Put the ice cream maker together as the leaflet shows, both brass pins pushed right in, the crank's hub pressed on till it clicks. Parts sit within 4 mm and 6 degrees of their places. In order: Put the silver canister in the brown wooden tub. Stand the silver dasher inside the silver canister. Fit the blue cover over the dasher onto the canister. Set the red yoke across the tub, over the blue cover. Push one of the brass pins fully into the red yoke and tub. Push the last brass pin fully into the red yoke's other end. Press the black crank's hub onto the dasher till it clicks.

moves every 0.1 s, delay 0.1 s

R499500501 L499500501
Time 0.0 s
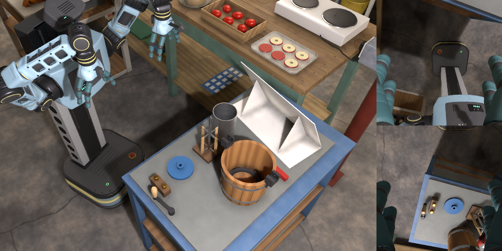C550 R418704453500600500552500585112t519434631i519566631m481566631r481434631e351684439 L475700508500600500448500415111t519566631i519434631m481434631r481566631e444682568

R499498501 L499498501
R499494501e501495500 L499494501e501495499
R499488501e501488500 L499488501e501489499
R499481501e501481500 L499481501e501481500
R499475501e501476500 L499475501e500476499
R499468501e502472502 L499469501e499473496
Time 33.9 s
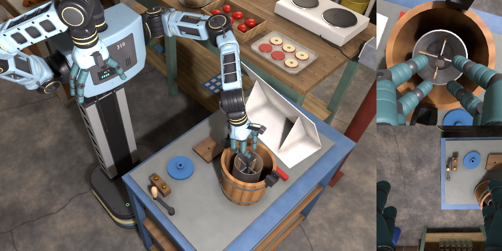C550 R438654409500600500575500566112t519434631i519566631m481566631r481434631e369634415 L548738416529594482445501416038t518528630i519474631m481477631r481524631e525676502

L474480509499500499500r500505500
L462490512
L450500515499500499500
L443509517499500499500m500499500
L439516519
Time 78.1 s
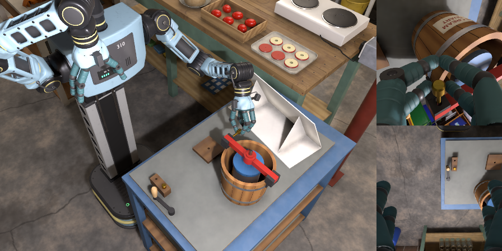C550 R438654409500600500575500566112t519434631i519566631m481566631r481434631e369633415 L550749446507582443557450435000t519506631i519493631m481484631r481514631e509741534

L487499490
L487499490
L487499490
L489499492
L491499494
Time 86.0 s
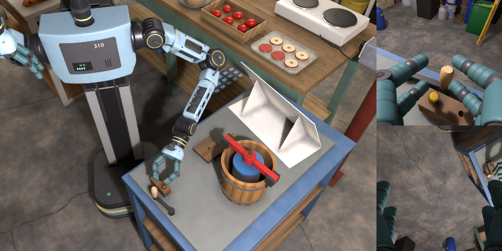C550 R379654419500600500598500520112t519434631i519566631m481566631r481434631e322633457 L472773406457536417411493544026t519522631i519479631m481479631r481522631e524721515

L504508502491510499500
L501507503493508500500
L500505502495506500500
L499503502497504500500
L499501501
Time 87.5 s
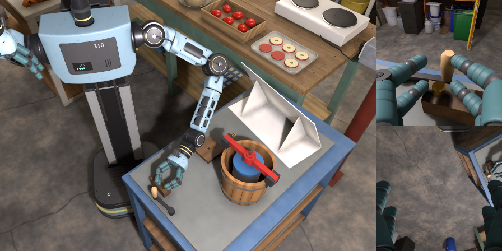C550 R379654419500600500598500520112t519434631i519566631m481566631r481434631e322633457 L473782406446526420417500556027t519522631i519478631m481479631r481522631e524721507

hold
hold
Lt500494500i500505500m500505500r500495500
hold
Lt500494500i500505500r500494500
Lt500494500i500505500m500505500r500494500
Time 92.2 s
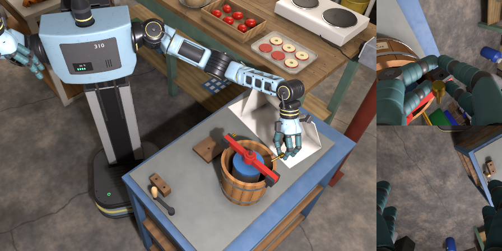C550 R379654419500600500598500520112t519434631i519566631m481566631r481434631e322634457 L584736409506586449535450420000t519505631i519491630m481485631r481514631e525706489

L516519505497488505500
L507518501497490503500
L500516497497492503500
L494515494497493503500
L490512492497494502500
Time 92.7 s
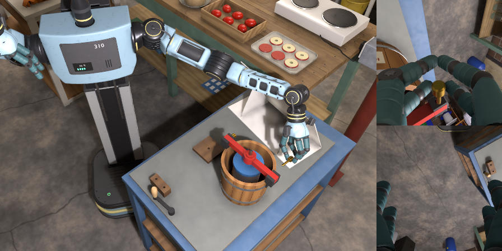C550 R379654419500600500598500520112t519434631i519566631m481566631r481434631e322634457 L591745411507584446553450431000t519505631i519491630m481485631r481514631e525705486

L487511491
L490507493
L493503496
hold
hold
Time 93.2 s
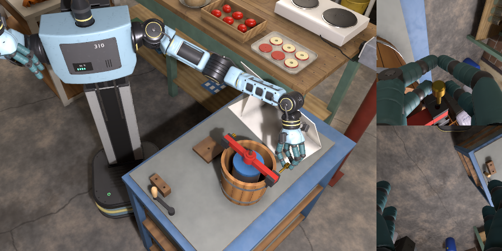C550 R379654419500600500598500520112t519434631i519566631m481566631r481434631e322634457 L588749408509583444556450434000t519505631i519491630m481485631r481514631e524709487

hold
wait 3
L497498502
hold
hold
hold
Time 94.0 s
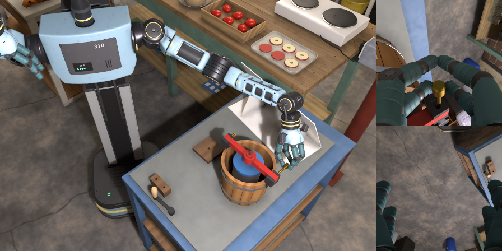C550 R379654419500600500598500520112t519434631i519566631m481566631r481434631e322634457 L587749408509583444556450434000t519505631i519491630m481485631r481514631e524709488

hold
L495499500
L492499498
L490499496
L489499495
L487499492500500501500
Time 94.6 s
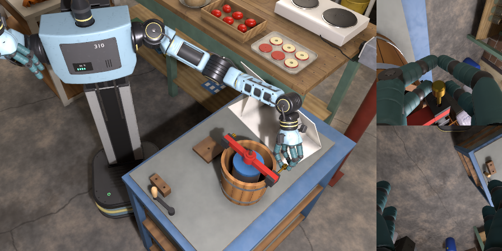C550 R379654419500600500598500520112t519434631i519566631m481566631r481434631e322634457 L585749406509583444556450434000t519505631i519491630m481485631r481514631e524711489

L486499491
L485499489
L485498490
L486498491
L489498493
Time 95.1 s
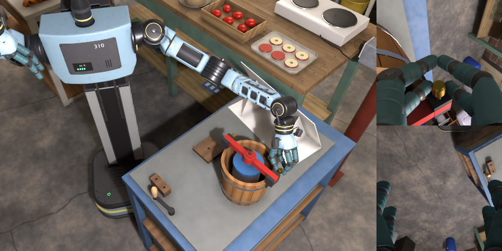C550 R379654419500600500598500520112t519434631i519566631m481566631r481434631e322634457 L580749402508583445557450434000t519505631i519491630m481485631r481514631e523712488

L492499496
hold
hold
hold
Lm500505498
Lt500504500i500498500m500501499r500500499
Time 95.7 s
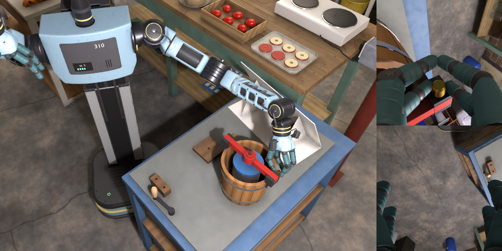C550 R379654419500600500598500520112t519434631i519566631m481566631r481434631e322634457 L578749401508583444557450434000t519505631i519491630m481485631r481514631e522713488

Lt500515501i500488501m500494500r500507500
Lt500522500i500481500m500489500r500512500
Lt500519500i500483500m500489500r500511500
hold
Lt500504500
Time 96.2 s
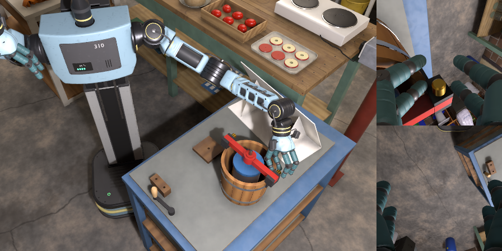C550 R379654419500600500598500520112t519434631i519566631m481566631r481434631e322634457 L578749401508583444557450434037t519527631i519474631m481474631r481526631e522713488

Lt500500501i500499500m500499500
L500498502t500499500
L503493505
L507486508
L506475508e502491497
L502465505501501499500
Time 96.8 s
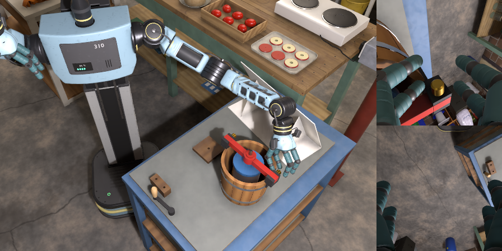C550 R379654419500600500598500520112t519434631i519566631m481566631r481434631e322634457 L580747402508583444557450434037t519527631i519473631m481473631r481527631e523711488

L493462498502504500500
L483464490503508500500
L470472482505512500500
L458481476506514500500
L447492472507517500500
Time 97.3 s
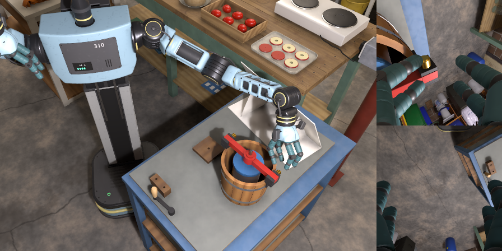C550 R379654419500600500598500520112t519434631i519566631m481566631r481434631e322633457 L575734399503585447550453427037t519527631i519473631m481473631r481527631e522705482

L440501472508519500500
L436509474509521499500
L435515477509523499500
L435520480509523498500e480509477
L436523484509523497500
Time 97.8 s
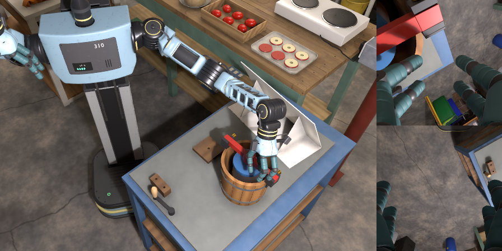C550 R379654419500600500598500520112t519434631i519566631m481566631r481434631e322633457 L553736389492590457530461413037t519527631i519473631m481473631r481527631e518706475

L438525487510523497500
L439527490509523496500
L440528492509523496500
L440530495508523495500
L441531498508523495500
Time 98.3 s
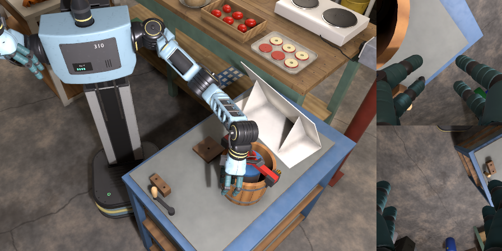C550 R379654419500600500598500520112t519434631i519566631m481566631r481434631e322633457 L526748382486596475495474404037t519527631i519473631m481473631r481527631e509712467

L441532500508523494500
L441534502507523494500
L440535504507523493500
L440537507506523493500e476519493
L441539509506522493500e475520495
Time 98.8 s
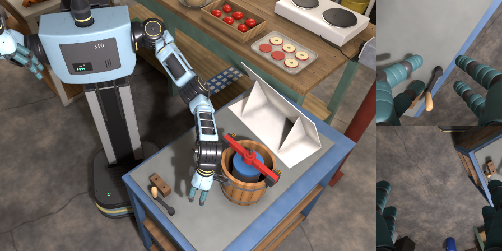C550 R379654419500600500598500520112t519434631i519566631m481566631r481434631e322633457 L502762382489599490462487408037t519527631i519473631m481473631r481527631e501718464

L445541511505521493500e476521497
L449542513504519494500
L458541513503516494500
L468538511502513495500
L479532508501510497500
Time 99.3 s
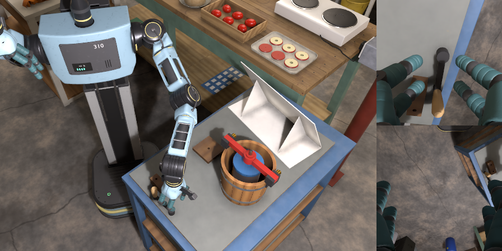C550 R378654419500600500598500520112t519434631i519566631m481566631r481434631e322634457 L482777386497600498439497421037t519527631i519473631m481473631r481527631e494725464

L488525505501507498500
L495515503
L498507502
hold
hold
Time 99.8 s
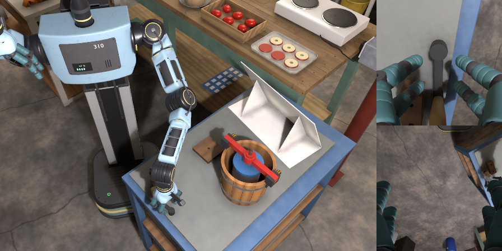C550 R378654419500600500598500520112t519434631i519566631m481566631r481434631e322634457 L477787388500600500432500427037t519527631i519473631m481473631r481527631e490728464

hold
hold
hold
L501500501
hold
hold
L501499501
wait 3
L500507501
L501514501
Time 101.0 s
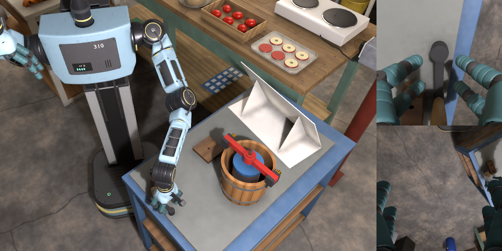C550 R378654419500600500598500520112t519434631i519566631m481566631r481434631e322634457 L477788388500600500432500427037t519527631i519473631m481473631r481527631e490728464

L501519501500501500500
L501518501
L500512501
hold
hold
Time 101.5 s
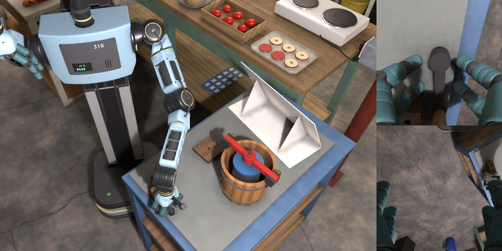C550 R378654419500600500598500520112t519434631i519566631m481566631r481434631e322634457 L478794388500600500431500427037t519527631i519473631m481473631r481527631e488728463

hold
hold
Lt500495500i500504500m500505500r500496500
hold
Li500504500m500505500
Lt500495500i500504500m500505500r500496500
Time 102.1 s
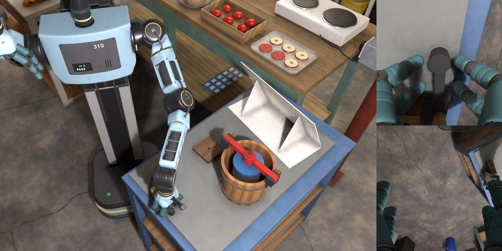C550 R378654419500600500598500520112t519434631i519566631m481566631r481434631e322634457 L478794388500600500431500427030t519523631i519476631m481477631r481524631e488728463

Li500504500m500505500r500496500
Lt500496500i500504500m500505500
Lt500495500i500504500m500505500r500496500
Lt500500501i500499500m500505500r500496500
Lt500501500i500499500m500505500
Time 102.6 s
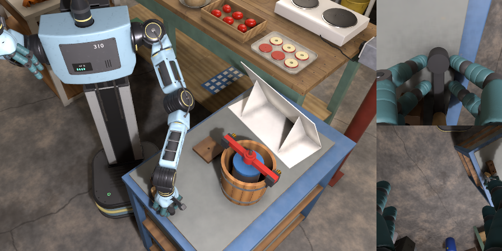C550 R378654419500600500598500520112t519434631i519566631m481566631r481434631e322634457 L478794388500600500431500427022t519518631i519479631m481483631r481519631e488728463

Lm500505500r500496501
Lm500499500r500496500
Lm500499500r500496500
Lr500495500
Lr500498500
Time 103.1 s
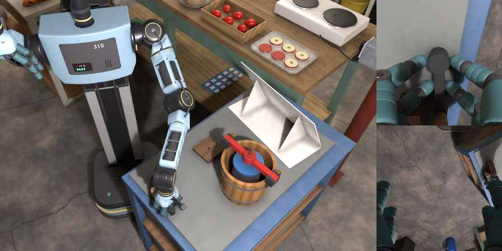C550 R378654419500600500598500520112t519434631i519566631m481566631r481434631e322634457 L478794388500600500431500427024t519519631i519478631m481485631r481514631e488728463

Lt500484494i500524491m500524489r500478489
Lt500469483i500544472m500543469r500460469
Lt500462473i500552453m500550449r500452450
Li500551454m500549450
L500495501t500465475r500453452
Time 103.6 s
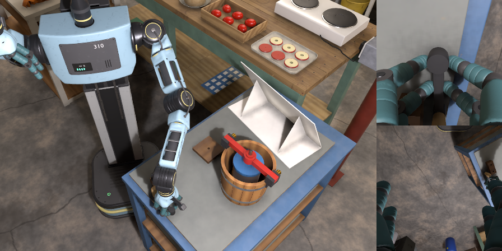C550 R378654419500600500598500520112t519434631i519566631m481566631r481434631e322634457 L478794388500600500431500427017t519515629i519482630m481488631r481511630e488728463

L500486501
L502474502i500551453
L505463503
L511453506500501500500e515492503
L519445509
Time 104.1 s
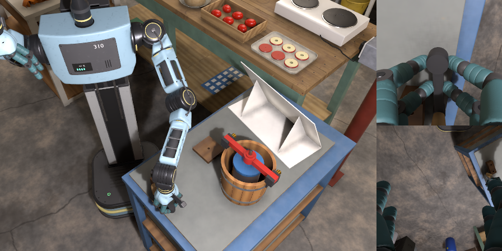C550 R378654419500600500598500520112t519434631i519566631m481566631r481434631e322634457 L479786388500600499431500427017t519515629i519482630m481488631r481510630e492727464

L529441513501502500500
L537441516
L542443519501502500500
L547446520e534477513
L549449521501502500500e536472515
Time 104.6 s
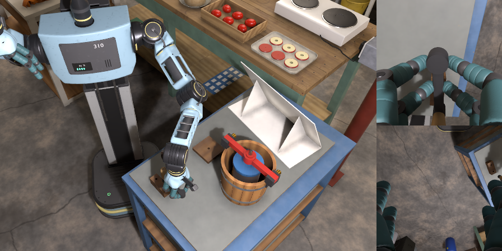C550 R378654419500600500598500520112t519434631i519566631m481566631r481434631e322633457 L490765393500600499430500429017t519515629i519482630m481488631r481510630e502723468

L552452522501502500500e538465517
L554454523501502500500e536463519
L556457524501502500500t500466477m500549449r500454453e533462521
L557459525501502501500e527467521
L557461525501502501500e522470521
